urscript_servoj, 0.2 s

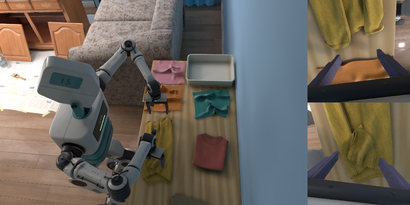R joints 103 24 -111 108 -81 72 6, 393 -68 58, -4 1 -100, 96 -27 -4, 115. L joints 108 65 -122 121 -92 72 -32, 376 290 36, 0 0 -100, -100 -5 0, 102. Torso joints 306. Base. Camera 656 -701 1493, -18 58 -79, 98 14 -11
servoj([1.7928, 0.4187, -1.9329, 1.8784, -1.4138, 1.2494, 0.0990]) # right
rq_move(27) # right
servoj([1.8794, 1.1267, -2.1275, 2.1179, -1.6022, 1.2621, -0.5569]) # left
rq_move(52) # left
set_torso([0.306])
set_base([0.000, 0.000, 0.0000])

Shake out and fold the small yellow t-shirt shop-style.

servoj([1.8117, 0.4077, -1.9410, 1.9290, -1.4442, 1.2447, 0.1968]) # right
rq_move(45) # right
set_base([0.000, 0.000, 0.0001])
